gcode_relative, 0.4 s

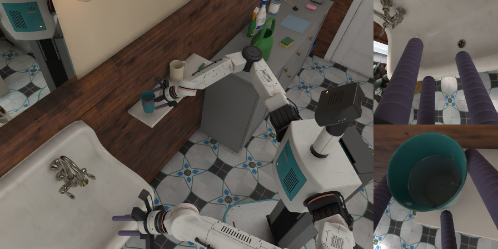R 664 -508 1098, 70 -30 -64, -5 -92 38, 84. L 807 161 1268, 79 -29 -53, -56 -70 -45, 46. Camera 699 531 2243, -13 -60 -79, -99 16 5

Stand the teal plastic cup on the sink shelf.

T1 G91 G1 X-3.2 Y-24.2 Z-30.2 A0.0 B-0.3 C-1.9 S74.0
T2 G91 G1 X0.2 Y-0.2 Z0.6
